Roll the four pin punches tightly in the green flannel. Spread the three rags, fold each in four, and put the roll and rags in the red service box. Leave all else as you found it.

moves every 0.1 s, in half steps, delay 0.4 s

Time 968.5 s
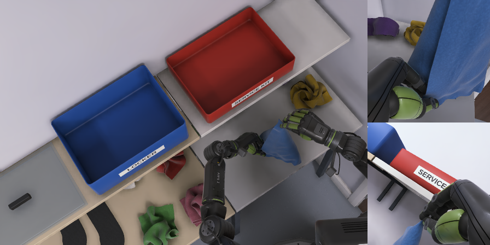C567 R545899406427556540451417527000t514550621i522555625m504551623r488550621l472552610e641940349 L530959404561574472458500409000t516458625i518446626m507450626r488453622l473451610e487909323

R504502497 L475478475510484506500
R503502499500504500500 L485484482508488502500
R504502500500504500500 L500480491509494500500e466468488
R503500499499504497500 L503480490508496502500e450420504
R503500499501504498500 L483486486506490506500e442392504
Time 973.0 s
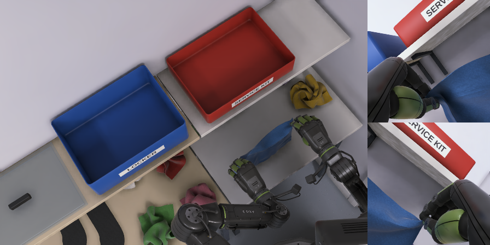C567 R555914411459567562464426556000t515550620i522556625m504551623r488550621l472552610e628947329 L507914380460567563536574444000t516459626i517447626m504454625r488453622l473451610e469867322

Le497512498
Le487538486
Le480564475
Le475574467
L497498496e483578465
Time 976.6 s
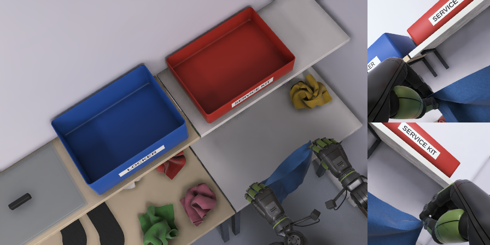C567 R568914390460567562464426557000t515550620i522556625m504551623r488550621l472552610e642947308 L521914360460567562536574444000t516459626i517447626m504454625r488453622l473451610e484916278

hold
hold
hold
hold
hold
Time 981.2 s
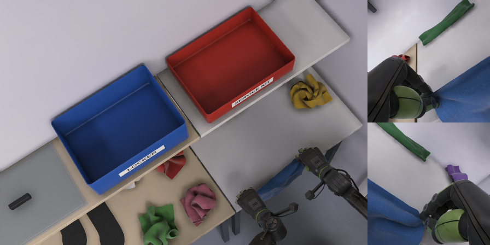C567 R565974399483594529450466580000t515551620i522556625m504551623r488550621l472552610e641947315 L514973367482594528551533420000t516458625i517446626m504453625r488453622l473451610e489925273

R481496530495500497500 L481498530495502497500
R487496520497500498500 L486498522
R493498508 L492498509
L497496501500498500500
hold
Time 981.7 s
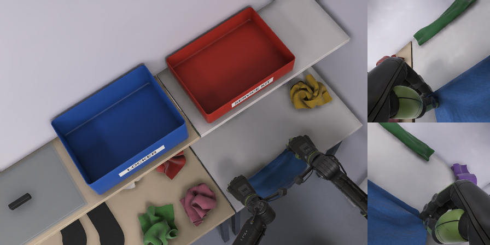C567 R558975410487597522448474581000t515551620i522556625m504551623r488550621l472552610e632944328 L508974378486597521552526419000t516458625i517446626m504453625r488453622l473451610e490921280

hold
hold
hold
L501500498
R500498500
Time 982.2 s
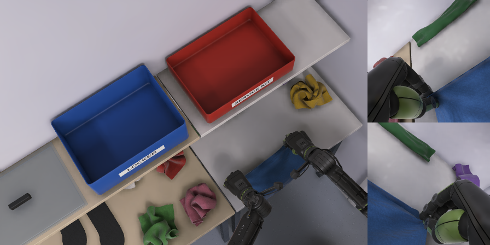C567 R556975413487597521448476582000t515551620i522556625m504551623r488550621l472552610e629943331 L506974381487597520552524418000t516458625i516446626m504453625r488453622l473451610e491920282

hold
hold
hold
hold
hold
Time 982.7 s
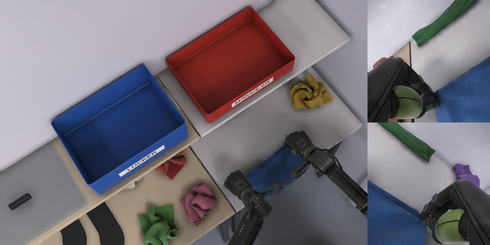C567 R556975413487597521448476582000t515551620i522556625m504551623r488550621l472552610e629943331 L506974381487597520552524418000t516458625i516446626m504453625r488453622l473451610e491920283

B506500500
B518500500
R499500502 B531500500
B540500500
B544500500
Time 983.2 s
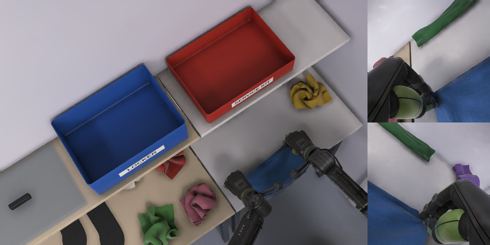C567 R556975413487597521448476582000t515551620i522556625m504551623r488550621l472552610e629943331 L506974381487597520552524418000t516458625i516446626m504453625r488453622l473451610e491920283

B541500500
B532500500
B520500500
hold
hold
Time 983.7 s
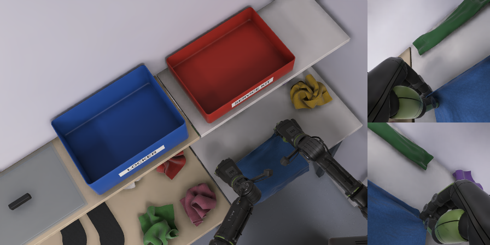C567 R546976428487597521448476582000t515551620i522556625m504551623r488550621l472552610e620943346 L496974396487597520552524418000t516458625i516446626m504453625r488453622l473451610e482920297

hold
hold
hold
hold
hold
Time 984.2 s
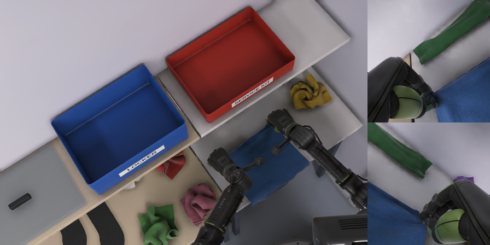C567 R542975435487597521448476582000t515551620i522556625m504551623r488550621l472552610e615943353 L491974403487597520552524418000t516458625i516446626m504453625r488453622l473451610e476920304

hold
hold
hold
hold
hold
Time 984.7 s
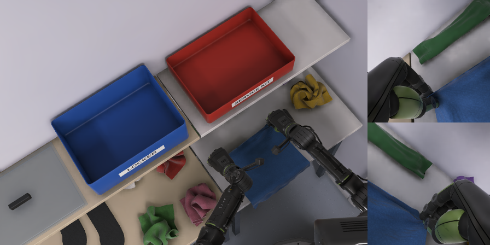C567 R541976436487597520448476582000t515551620i522556625m504551623r488550621l472552610e615943353 L491974404487597520552524418000t516458625i516446626m504453625r488453622l473451610e477920305

hold
R494498506498500499500 L496496507
R488496516 L488496516498500499500
R483498527497500498500 L483498527496500495500
R477498533495500497500e476478546 L479500534494500494500
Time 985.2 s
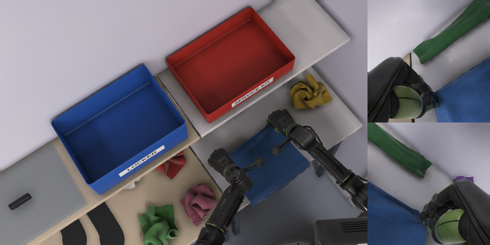C567 R541975435487597521448476582000t515551620i522556625m504551623r488550621l472552610e615943353 L491974403487597520552524418000t516458625i516446626m504453625r488453622l473451610e477920305

R475498536493500496500e480470555 L477500537495500497500
R479496538495500497500e473470552 L477498537495500497500
R477496537495500497500 L476498535496500495500
R476498535495500497500 L477498533496500495500
R479496525497500498500 L483498527497500498500
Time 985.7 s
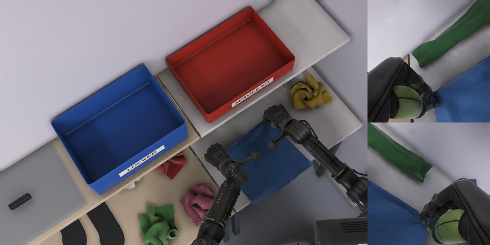C567 R537976441489598518447479582000t515551620i522556625m504551623r488550621l472552610e610940360 L488974409489598517553520418000t516458625i516446626m504453625r488453622l473451610e479918309

R486496517497500496500e483476527 L488498518498500499500
R495496509 L493496508
R501496503500500500500 L497496501500500500500
hold
hold
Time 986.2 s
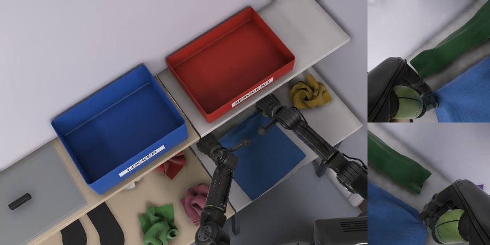C567 R532976450492599512447485583000t515551620i522556625m504551623r488550621l472552610e602933371 L482975418492599512554515417000t516458625i516446626m504453625r488453622l473451610e484913318

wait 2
Rt503512494i498487494m500498499r500501500l500501500 Lt502473488i503517493m500505497r500498500l499499500
Rt502498500i499496498m500504501r499507501l499506500 Lt500489494i503506497m500494500r499491501l499495500
Rt501483504i500506500m500511502r500511500l500510500 Lt499508499i504494499m500486501r500485501l498485501
Rt501477505i499510500m500513502r500515500l500512500 Lt497515499i503487500m500481501r500482501l500484500
Rt501475505i499510500r500509500 Lt497517500i502489499m500484500r500489499l500489500
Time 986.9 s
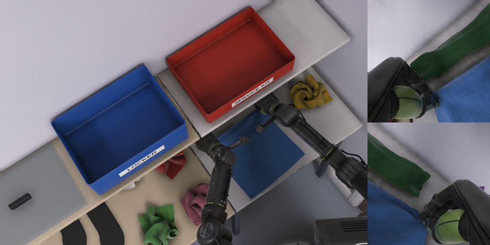C567 R531976453493599512447486584000t515551620i522556625m504551623r488550621l472552610e601931373 L480975421492599512554514417000t516458625i517446626m504453625r488453622l473451610e485912320

Rt500487501i499506500r500506500l501507500 Lt499511500m500492500r500494499l501494499
Rt500496500i500501500 Lt500503500i500499500m500498500l501497499
Rt500501500l500503500
hold
Ll500499500
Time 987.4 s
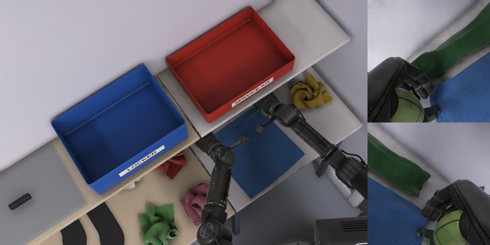C567 R531976452493599512447486584018t515531624i521565625m504564625r487564622l472564610e601931373 L480975421492599512553514417019t515469624i521435626m504436625r487435622l472435610e485912320

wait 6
L502496497
hold
hold
hold
R503492499t500496500i500504500m500505500r500504500l500504500 L497492496t500504500i500496500m500496500r500496500l500496500
R504484500 L494484494
R508476502 L491474492
R514470503 L491470488
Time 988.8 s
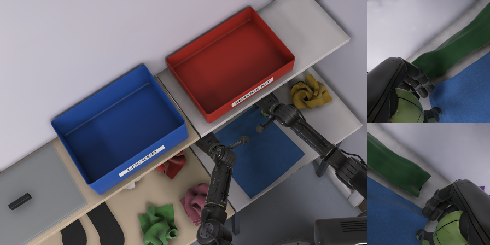C567 R531976452493599512447486584023t515528625i521566625m504565625r487566622l472568610e601931373 L481975420492599512554514417023t515472624i521434626m504434625r487433622l473432609e485912320

R522468501 L491466479498502499500
R531466499 L491462472e463486479
R539462496498500499500 L493460464499500497500
R548462492497500498500 L498460455497500496500
R552468485 L504466447495500497500
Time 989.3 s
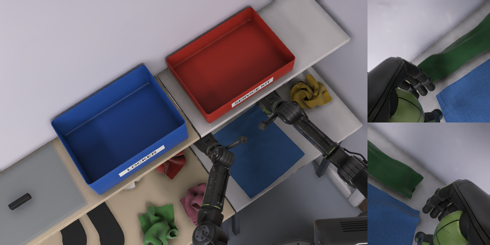C567 R532972453493599512447486584031t515524625i521570625m504570625r487570622l472572610e603930374 L479970419492599512553514417031t515476624i521430626m504430625r487430622l473428609e481911318

R552472476497500498500 L512474445
R550478468 L521482443497500498500
R548486460497500498500 L528488442
R545492452497500498500 L533494441497500498500e483504470
R542496450497500498500 L534498443497500498500
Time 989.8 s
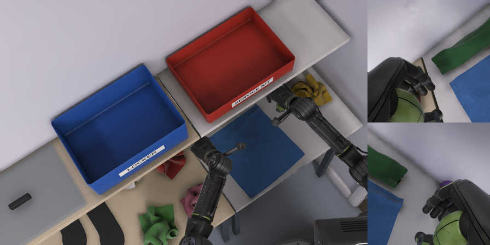C567 R545962452494599510447488584031t515524625i521570625m504570625r487570622l472572610e613931374 L478960407494599509553511416031t515476624i521430626m504430625r487430622l473428609e471909309

R535498458 L526498453
R525500468497498496500 L520500465497500498500
R512498484 L511498481
R503498495 L503498495
hold
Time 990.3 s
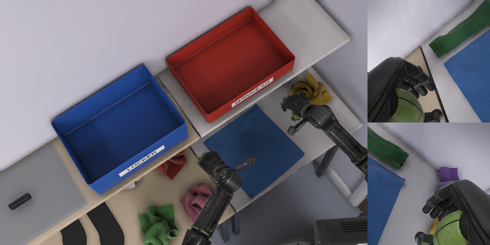C567 R558960440495600507447491584031t515524625i521570625m504570625r487570622l472572610e626934368 L487958392496600507553508416031t515476624i521430626m504430625r487430622l473428609e465911300

hold
R487504495 L509506505500498500500
R475514491500498500500 L518516512500496500500
R461524487497494501500 L529526521498494499500
R452530487497492498500 L535534527497492498500
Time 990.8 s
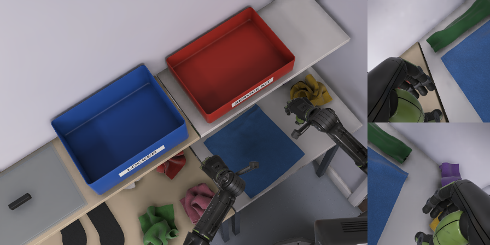C567 R560960437497600506446493584031t515524625i521570625m504570625r487570622l472572610e630935366 L489958389496600505553506416031t515476624i521430626m504430625r487430622l473428609e465912297

R452532487497492498500 L534536526497492496500
R461532487497494498500 L528532520499494497500
R474530490 L518528512498496499500
R483526493498498499500 L510526506498498499500e517504514
R491524495 L504524500498498499500e509502508
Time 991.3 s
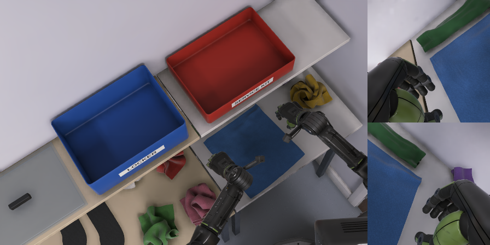C567 R551966435497600504442495581031t515524625i521570625m504570625r487570622l472572610e624936366 L495965394498600503558504419031t515476624i521430626m504430625r487430622l473428609e471915304

R497522498498500499500 L503522499499500497500
R501520498497500498500 L499520497499500497500
R500512500 L498512499498500499500
R499504497 L498504499
hold
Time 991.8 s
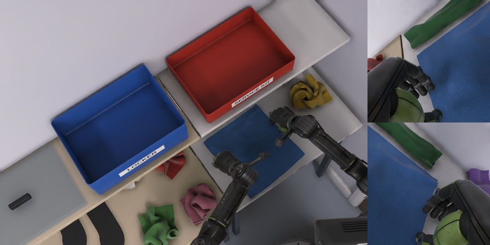C567 R546975433498600501440498580031t515524625i521570625m504570625r487570622l472572610e619937365 L499973397499600501560502420031t515476624i521430626m504430625r487430622l473428609e478917308

hold
hold
hold
hold
R500500500 L501498498
L501500498
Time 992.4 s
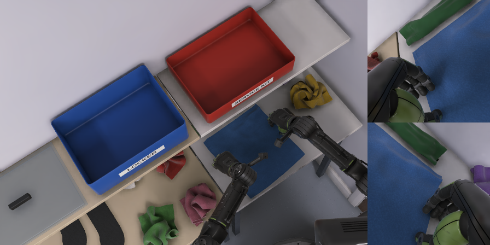C567 R546977433499600500440499580031t515524625i521570625m504570625r487570622l472572610e618937365 L499976397500600500560500420031t515476624i521430626m504430625r487430622l473428609e479918308

R499502497 L501504498
R499502497 L499504497
R499504497 L499502497
R501502498 L499502497
R501502498 L501504498
R501504498 L501504498
hold
